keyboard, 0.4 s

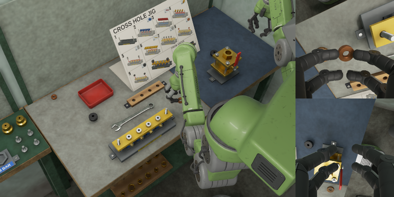R 491 985 1132, 0 100 0, 79 -1 -62, 24, tips 18 -20 146, 18 20 147, -18 20 146, -18 -20 147. L 142 1119 865, 1 100 1, -97 1 -25, 19, tips 19 19 131, 18 -16 131, -18 -10 128, -18 11 128. Base. Camera 1210, 1 79 61, 100 -1 0

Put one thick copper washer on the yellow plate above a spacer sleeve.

R> x1 L> a85 r16 s66 q21 x15
